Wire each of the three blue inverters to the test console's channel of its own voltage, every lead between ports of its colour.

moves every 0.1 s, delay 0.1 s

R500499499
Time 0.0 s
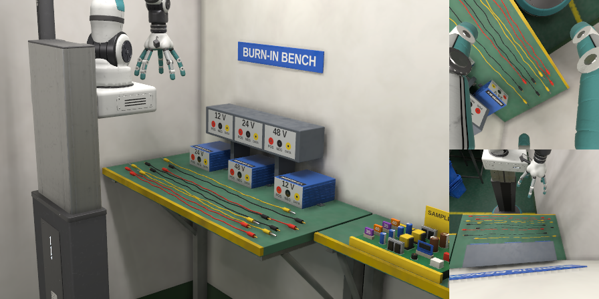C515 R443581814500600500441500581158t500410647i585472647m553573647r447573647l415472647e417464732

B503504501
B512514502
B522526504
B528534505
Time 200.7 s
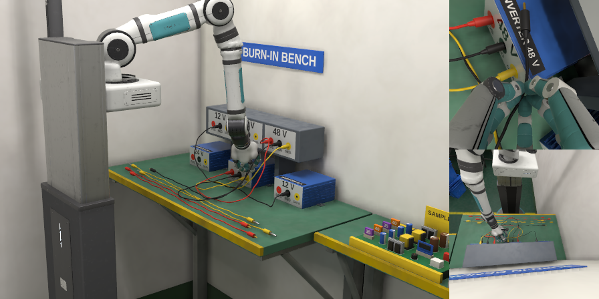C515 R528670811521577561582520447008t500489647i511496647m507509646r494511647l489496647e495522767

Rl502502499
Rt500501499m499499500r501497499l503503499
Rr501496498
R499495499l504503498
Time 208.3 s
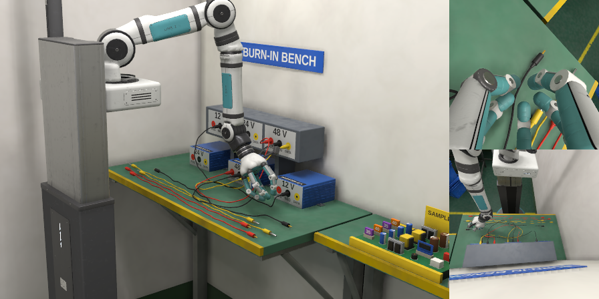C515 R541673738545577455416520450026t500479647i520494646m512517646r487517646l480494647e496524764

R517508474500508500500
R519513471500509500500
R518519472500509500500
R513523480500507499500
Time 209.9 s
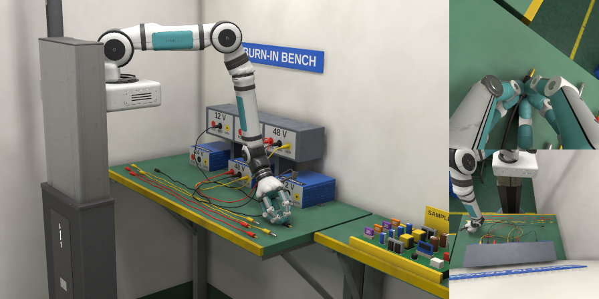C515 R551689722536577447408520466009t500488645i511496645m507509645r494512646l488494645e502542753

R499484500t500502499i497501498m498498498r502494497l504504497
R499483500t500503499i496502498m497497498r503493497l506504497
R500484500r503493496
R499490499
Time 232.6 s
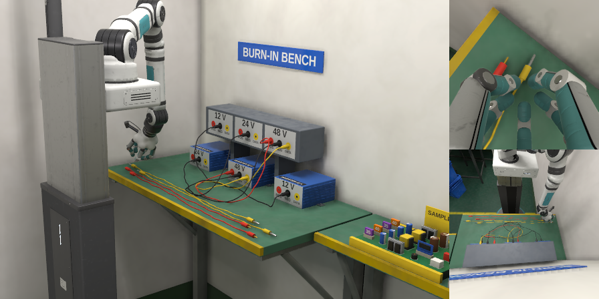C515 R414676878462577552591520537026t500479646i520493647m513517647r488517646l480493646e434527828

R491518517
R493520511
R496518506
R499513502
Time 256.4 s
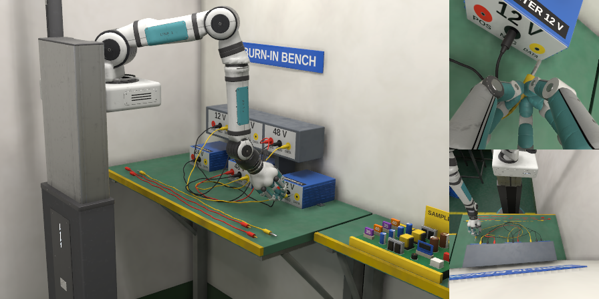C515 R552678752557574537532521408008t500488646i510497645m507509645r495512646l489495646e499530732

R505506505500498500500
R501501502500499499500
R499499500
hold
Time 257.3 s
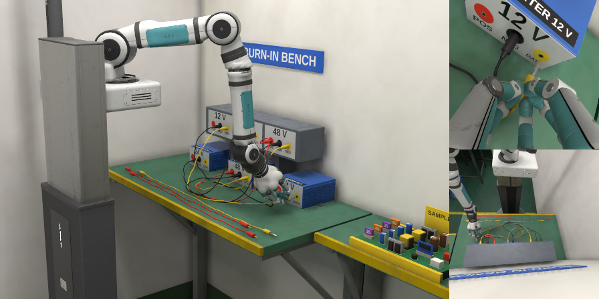C515 R555680755554574540538521410008t500488646i510497645m507509645r495512646l489495646e500534732

R501499501
R501499502
R502499502
R504499504
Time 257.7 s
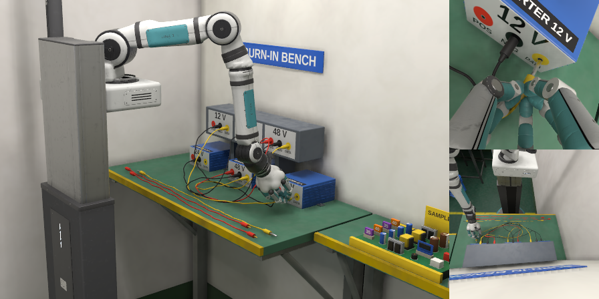C515 R556681755553575540539521410008t500488646i510497645m507509645r495512646l489495646e500534733

R506499506
R508499506
R508499506
R508498507
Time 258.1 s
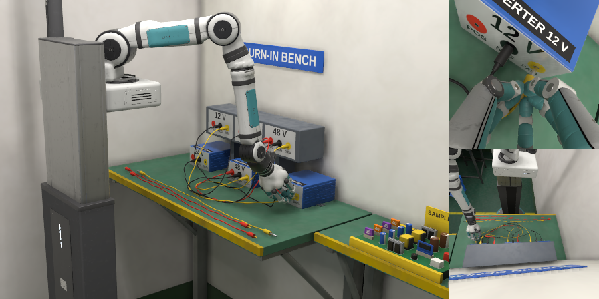C515 R559681758553575540539521410008t500488646i510497645m507509645r495512646l489495646e501535735

R508498507
R507497506
R507497505
R506496504
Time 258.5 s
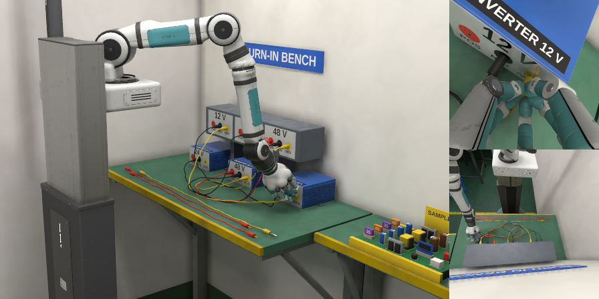C515 R562680760552575540539521410008t500489646i509497645m507509645r494512646l489495646e501535737

R506496505
R507495506t500502499i498501499m499498499r502494497l505502498
R508495506r503494497
R508496506t500501499
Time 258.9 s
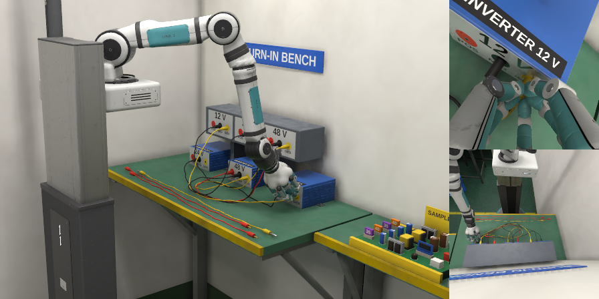C515 R563679761552576540538521410010t500489646i510497645m506510645r491513648l486496647e501535738

Ri498500499
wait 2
R505499503t500500499i500500499m500498499r506493496l508501496
R503500502t500496500i504499500m503502500r503497497l503499497
R500501501t500492501i508497501m505506501r499502498l497498498
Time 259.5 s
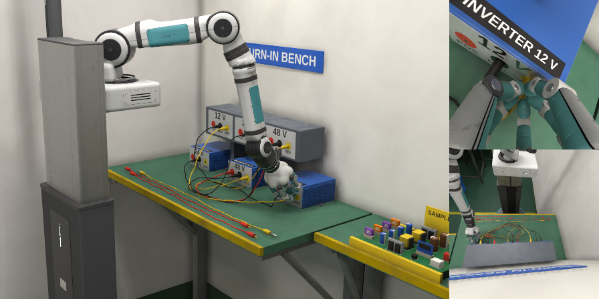C515 R563679761552576540538521410011t500488645i510497645m506510645r489514648l484496648e501534738

R498502499t500492501i509497501m506507501r498503499l495498499
R494501497r498503499l495498500
R492499495i507498502r498503500
R491490493500501500500r499501500l499499500
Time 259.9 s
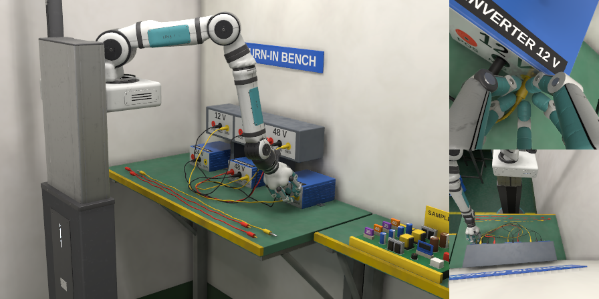C515 R562680760553575540539521410024t500480646i517494646m511516646r488516646l481494646e501535737

R489480491500504500500i501500500
R487476488500509500500
R484478485500514500500
R484483483499517500500
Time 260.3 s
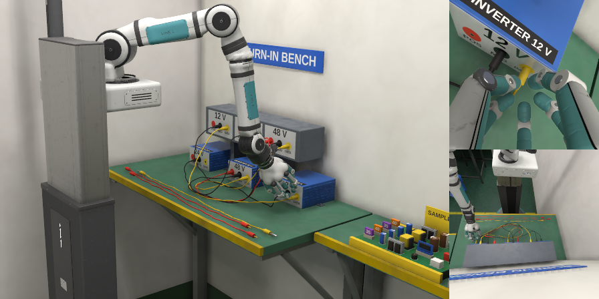C515 R558673756555575537533521408026t500479646i520494646m512517646r487517646l480493646e499527736

R485488483499518500500
R486493485500519500500
R486495485500519500500
R486497485500519500500
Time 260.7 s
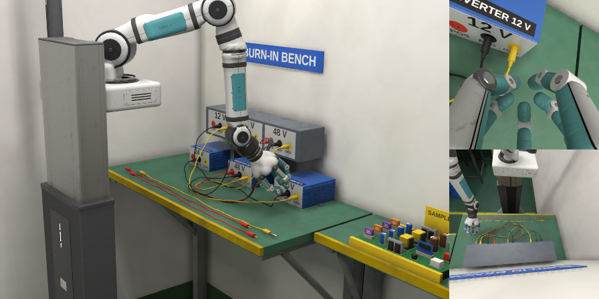C515 R552668748563575520506521402026t500479646i520494646m512517646r487517646l480493646e497520737

R487498485500519500500
R488500485499518501500
R488500485499518501500
R488501485500519500500
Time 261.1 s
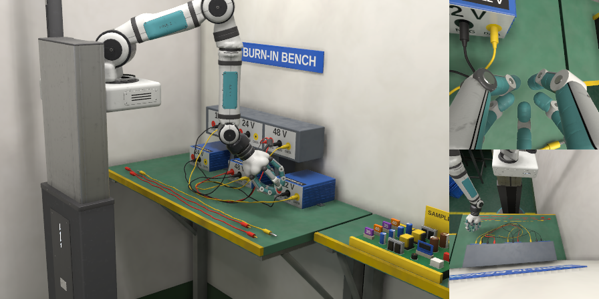C515 R547667741565576502478520405026t500479646i520494646m512517646r487517646l480493646e496518740

R488502486500519500500
R488502486500519500500
R488503486500519500500
R488504486499519501500
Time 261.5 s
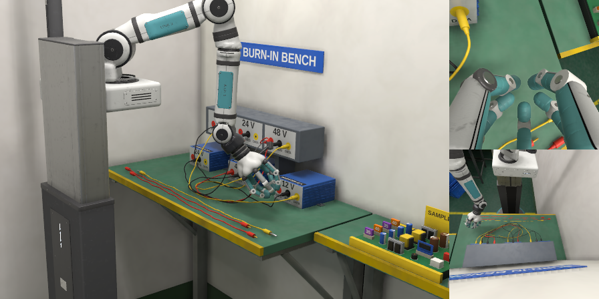C515 R542668734563576483452521415026t500479646i520494646m512517646r487517646l480493646e497519744

R488504486499518501500
R489504486500518500500
R489504485500519500500
R489505486500519500500
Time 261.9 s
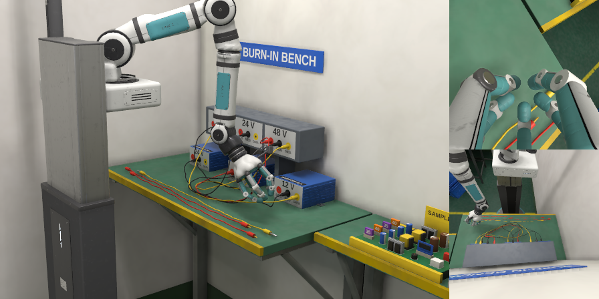C515 R536670727555576466430520432026t500479646i520494646m512517646r487517646l480493646e497521748

R489505486500518500500
R489505487500517500500
R490505488500516500500
R492504491500513501500
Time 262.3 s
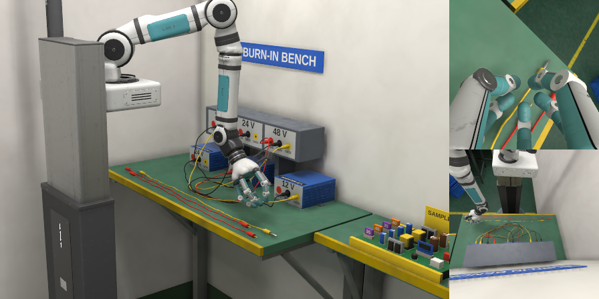C515 R532673721544577453414520454026t500479646i520494646m512517646r487517646l480493646e498523750

R494503494500509501500
R496501496
hold
hold
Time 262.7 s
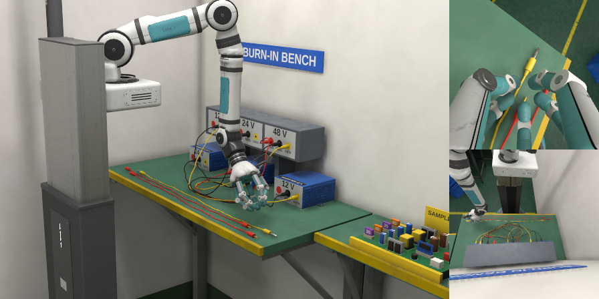C515 R529675718536577447408520466026t500479646i520494646m512517646r487517646l480493646e499525750

hold
R502500494
R505502488
R508505483
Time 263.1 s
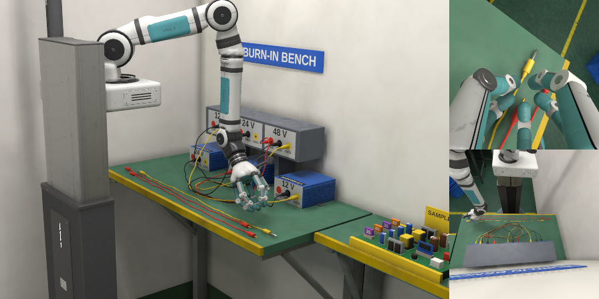C515 R530675716536577447408519466026t500479646i520494646m512517646r487517646l480493646e499525749

R509508480500499499500
R509514480
R508519482
R505519487
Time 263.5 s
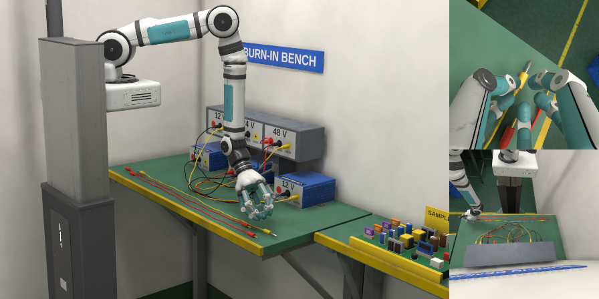C515 R534680707537577447408520465026t500479646i520494646m512517646r487517646l480493646e500530742

R502518493
R501514497500499500500
R499509499t500501500i499500500m500499500r501499500l501501500
R498504501t500505500i496501500m497496500r503496500l505502500
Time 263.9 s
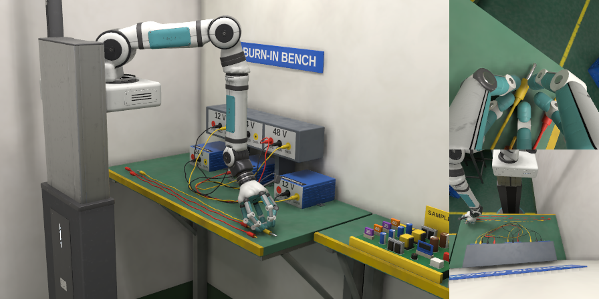C515 R536688705537577448409520464026t500479646i520494646m512517646r487517646l480493646e502538738

R498502501t500508500i493502500m495494500r504494500l507503500
R498502501t500504500i496501500m497496500r501496500l503502500
R498502501t500505500i495501500m497496500r498500500l499500500
Ri496501500m498496500
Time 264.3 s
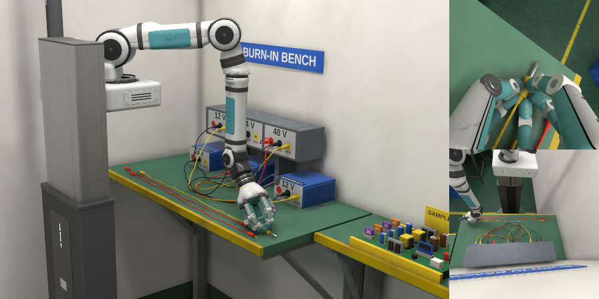C515 R535689705537577448409520464014t500486646i515495646m509512647r493513646l487494646e502539738

R499500501t500501499i498501499m499498499r499498500l500502500
R498497501t500503497i495502496m497495496r502494498l505504498
R498494501i495502496m496496496r502493498l506504498
R499489500t500504498i495502497m497496497r503493497l507504497
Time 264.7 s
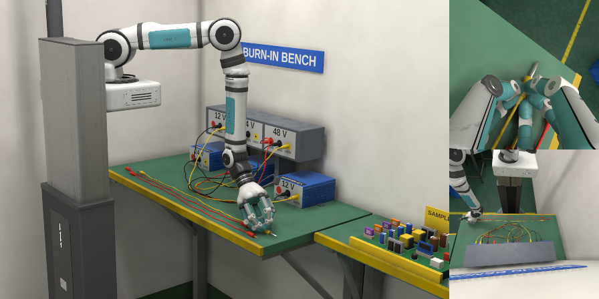C515 R535688705537577448409520464009t500488645i511496645m507509645r493513645l487494645e502539739

R499485500t500502500i497501499m498498499r502495498l504503498
R499483500t500503499i496501498m498497498r502494497l505504497
R499483500m497496498r502493497
R499489500l506504497
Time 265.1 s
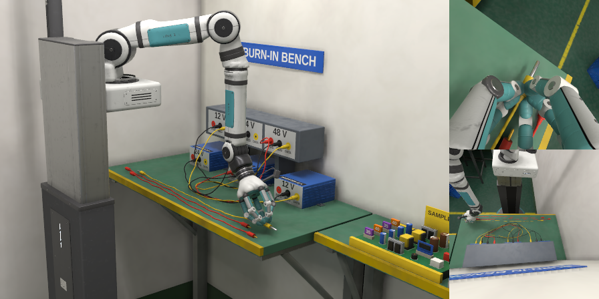C515 R535682705537577448409520464008t500489645i511496645m506509645r494512646l488494646e501534739

Ri496502498
hold
hold
R494491503499498500500i495502498
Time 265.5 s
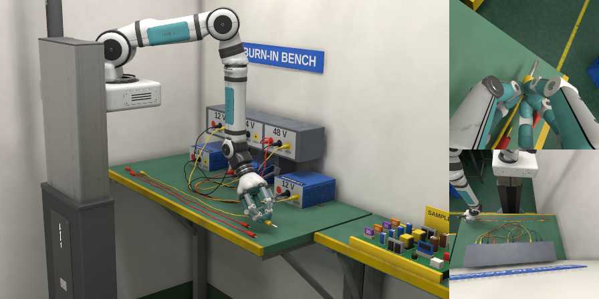C515 R535681705537577448409520464007t500489645i511496645m505508645r494512646l488494646e500531739

R488482507499496500500r502493497
R483474512500493499500
R481469517500491499500
R481468521500489500500
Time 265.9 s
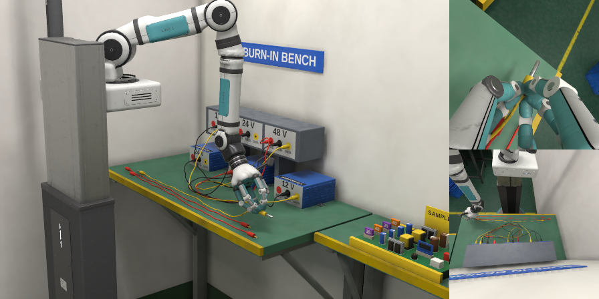C515 R530672710542576450412520457007t500489645i511496645m506508645r494512646l489495646e499524740

R483469524500488500500
R486470527500488500500
R488471529499488499500
R490473531499487499500
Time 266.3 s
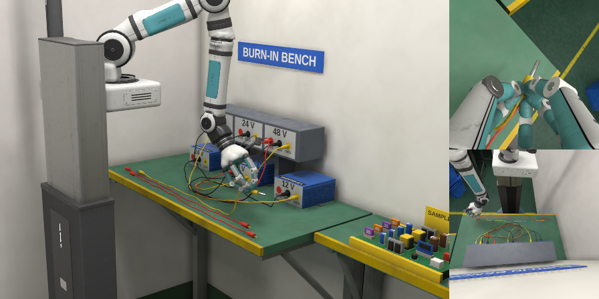C515 R523659721550576459421520442007t500489645i511496645m506508645r494512646l489495646e493511746

R492475533500486500500
R495477534500486500500t500503498
R496479534500486499500
R497480536500486499500
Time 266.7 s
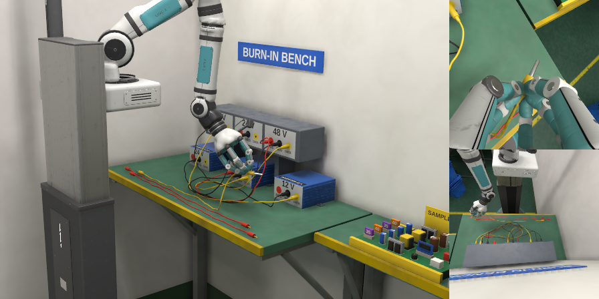C515 R521648737558575469435520426007t500489645i511496645m506508645r494512646l489495646e486500755

R498481537500486499500t500503499
R499483537500485499500
R499484537500485499500
R499486538500485499500i495502497
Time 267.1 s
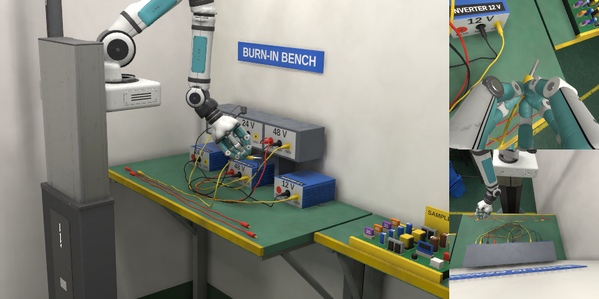C515 R520640754565574483454520414007t500489645i511496645m506508645r494512646l489495646e478493763

R500487539500485499500t500504498
R500488538500484499500l506504496
R499490537501484499500
R498491536501484499500
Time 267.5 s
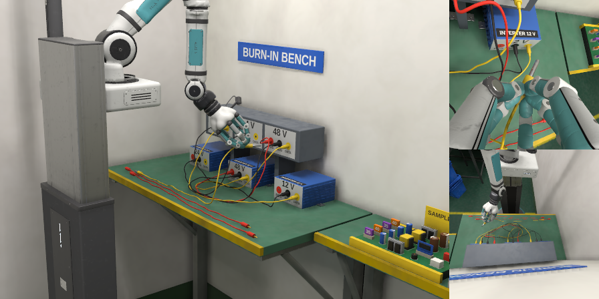C515 R520635772568573498476520405007t500490645i511496645m506508645r494512646l489495646e471488769

R497492535500484500500
R496494534500485500500
R496496533501485499500m497496498
R495498533501484500500
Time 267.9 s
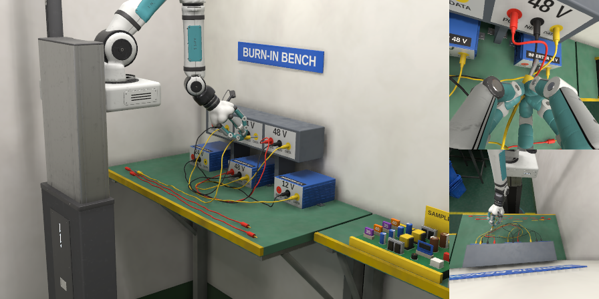C515 R519632788567573514498520402007t500490645i510497645m505508645r494512646l489495646e466485773

R495500533501484500500
R496503533501484500500
R498506533501485500500
R502512532500486500500
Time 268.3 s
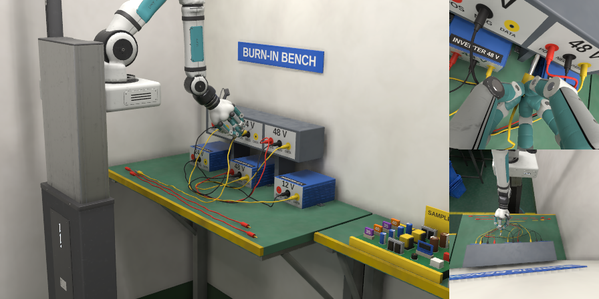C515 R518633804562572530522521405005t500490645i510497645m505507645r495511646l489496645e465486777

R505517529500488500500
R508516521501493500500t500501500i498501499m500499499r501496498l503502499
R509512512501497500500r501496498
R505506504i498501499r501496498
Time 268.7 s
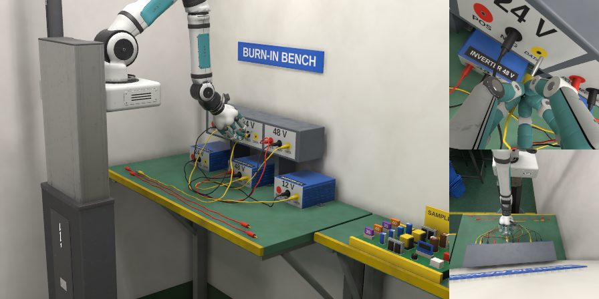C515 R520640816557572539535521409006t500489646i511496646m505507645r493511646l488496646e470493782

Rm499499499r501496498
hold
Rt500500501i500500501m501501502r498500501l499500501
Rt500502499i498501499m499499500r501496498l504502498
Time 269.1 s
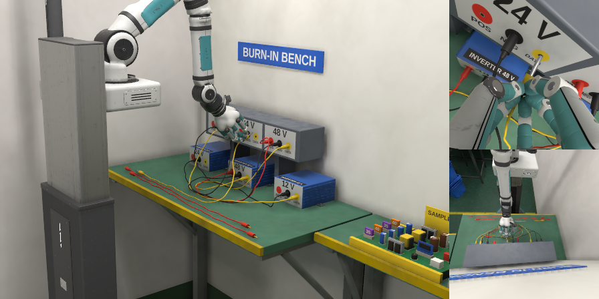C515 R521641817557572539536521409007t500489646i512496646m506508645r493511646l488496646e471495783

Ri497501498m499498499
Rt500501499i499500499m500499500r501499499l502501499
R500499498t500500501i499500501m501501501r501497500l502501500
hold
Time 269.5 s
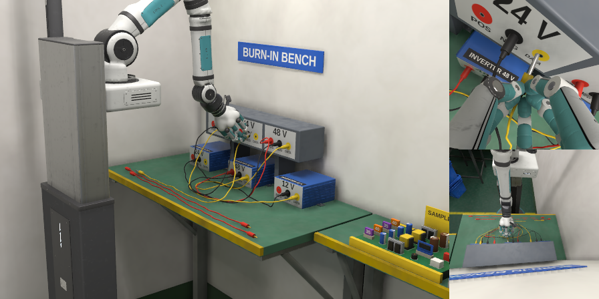C515 R521641817557572539536521409008t500489646i512496646m506509646r492511646l488496647e471495783

hold
hold
Rt500500499
R500499499500501501500r501497499
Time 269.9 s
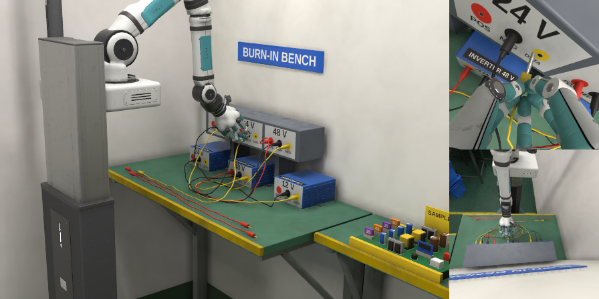C515 R521641817557572539536521409008t500489647i512496648m507510647r493511647l487496648e471495783

R500499499498502503500
R501498499496504505500
R501498499495507508500r502497498
R502498499495509509500t500501500r502496498l503502498
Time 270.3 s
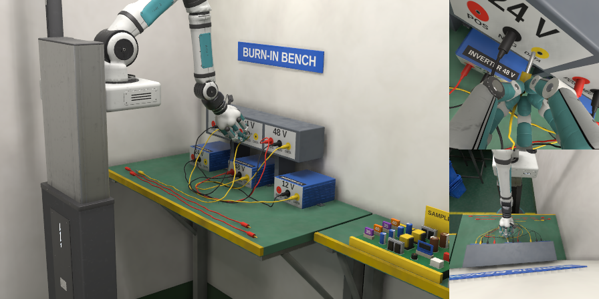C515 R521641817554577533530519407009t500488647i512496648m507510647r493510648l488495648e470494783

R502498499495508510500
R501498500496507509500
R501498499497506507500r501496498l503502498
R500498499498504505500l504502498
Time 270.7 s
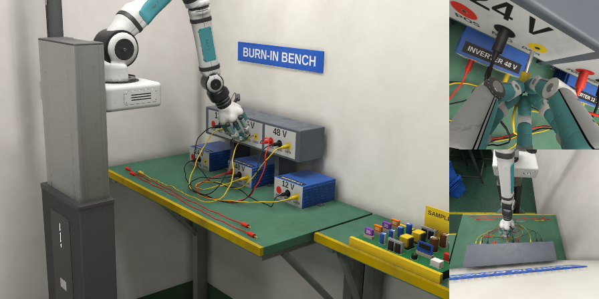C515 R522641817546586522516516403008t500488647i512496648m507510647r494510647l488495647e466491783

Rl504503498
hold
Rr501496497l505503497
hold
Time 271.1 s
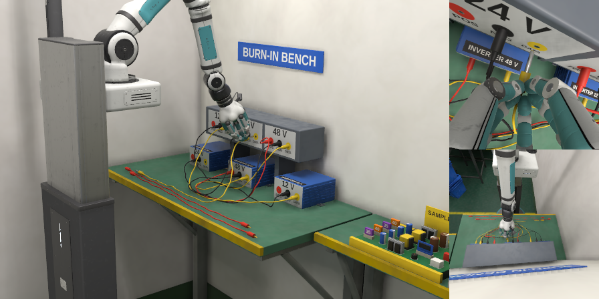C515 R522641817544588519513515402008t500488647i512496648m508510647r494510647l488495648e466490783

Rl505504497
R501500498r500495498l505504497
R502501497l506504497
R503501497
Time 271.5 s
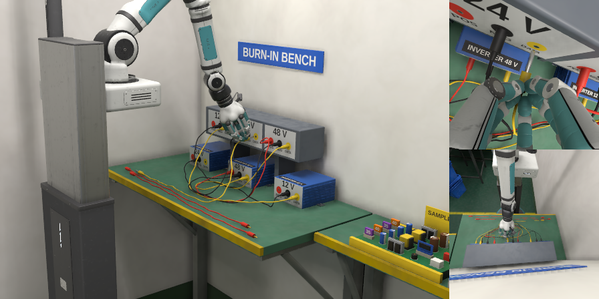C515 R522641816544588520513515402008t500488647i512496648m508510647r494510646l488495647e466490783

hold
Rl506505496
Rr500494498
Rl507505496
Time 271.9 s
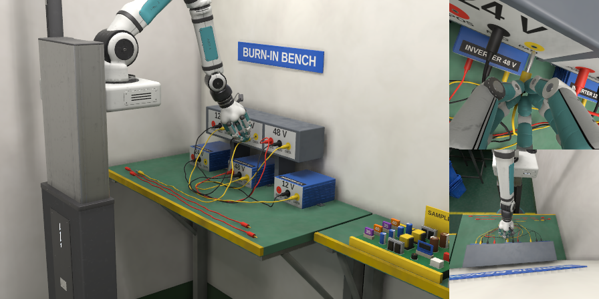C515 R523641816544588520513515402008t500488647i512496648m508510647r494510647l488496647e467491783

hold
Rm499499499l507505495
Rl507506495
R500500499r499494497
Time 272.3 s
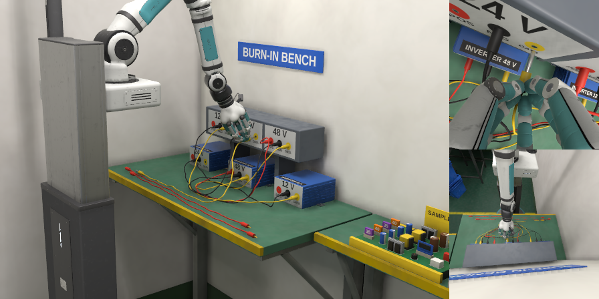C515 R523641816544588520513515402008t500488647i512496648m508510647r494510647l488496647e467491783

R501500500r499493497l508506495
R502499501
R502499502
R502499502
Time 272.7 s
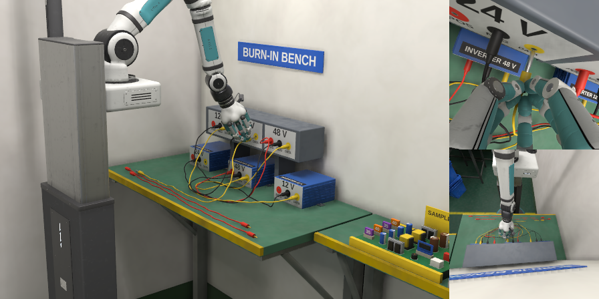C515 R524641817544588520513515402008t500488647i512496648m508510647r494510647l488496647e467491783

R503498502500499499500r498493498
R504497502500499498500r498492497l509507494
R505496503501498497500i498500499
R504496503502497496500
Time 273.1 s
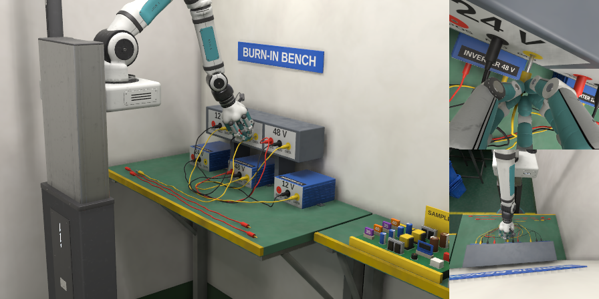C515 R525641818545587520515515402008t500488647i512496648m508510647r494510647l488496647e467491783

R504496503503496494500
R506497504504496493500l510507493
R507498505504496493500r499490496
R506499505504496494500l511507493
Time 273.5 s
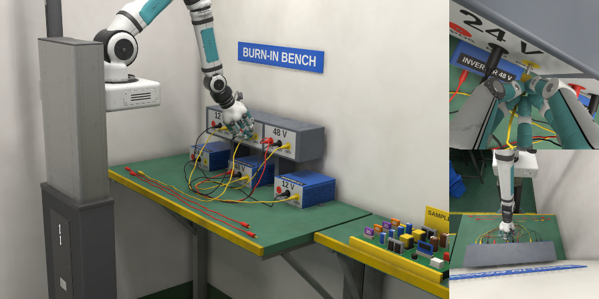C515 R527640820551582526522517404009t500488647i512496647m508510647r493511647l488496647e467492783

R506500504504496495500l512507493
R507499505503497496500
R510499506r499489496
R512498507501500498500l513506492
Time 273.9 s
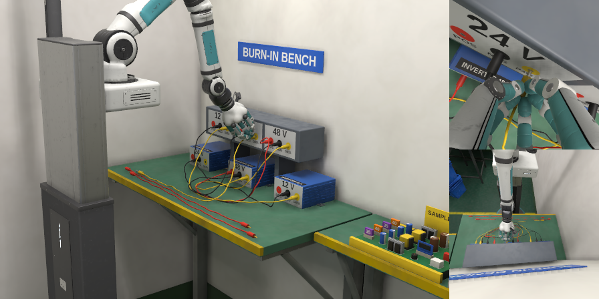C515 R527640821553578532528519406010t500488647i512496647m507510647r493512648l487497647e469494784

R514498508r500487495l514506492
R514499508l515505491
R509498505r501486494l516506491
R510497505
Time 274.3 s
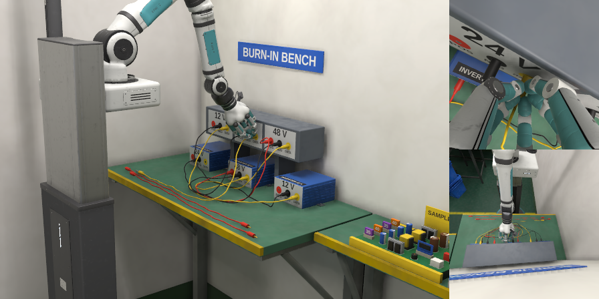C515 R529639823553579531528519406009t500488647i512496647m507510647r493511648l487497647e469494784

Rl517506491
R510498505r501485493l518506490
Rr502485492l519505489
Rr502484492
R509499505t500498499i501500499m501501500r501486492l517504489
R506500503t500494499i505499499m503504500r499490492l514503489
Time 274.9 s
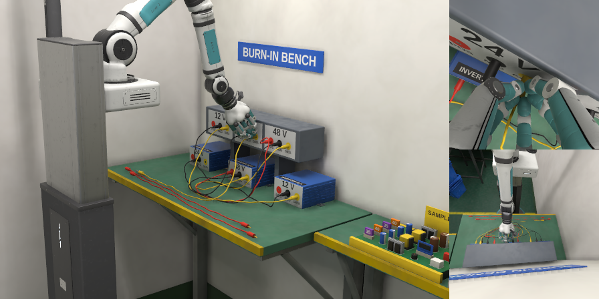C515 R530639823553579531528519406010t500488647i512496647m507510647r492511648l486497648e469494784

R504501501t500491500i508498500m505507500r496493492l509501490
R501502499i507498500r494495493l508501490
R498501497i507498501r493496495l506501492
R495500495i507497502r493497497l505502494
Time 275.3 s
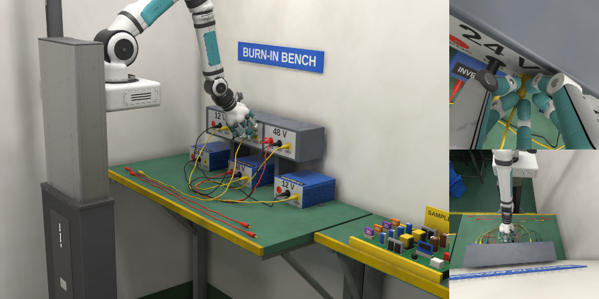C515 R530640823554578532528519406021t500480647i515495645m511516647r491511642l487494643e470494784

R491496493i507498502r494498499l503503497
R487489492500499500500r495499501l500504500
R481483492500496500500i501500500r497501503l493499506
R471482493500491500500i499500500r501505505l491498507
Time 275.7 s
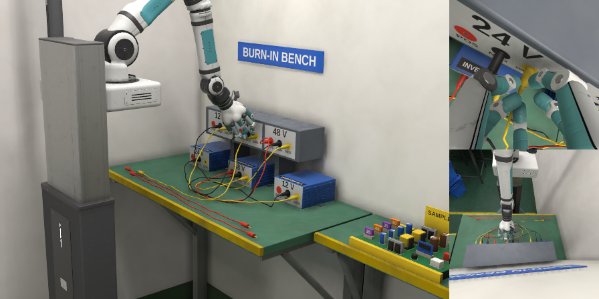C515 R525637820554577533529519406024t500479647i522493647m512517647r485510642l489496640e468492783

R464485494500486500500r503506504
R461492497501484500500l495499503
R461499500501483500500
R462504502500482500500
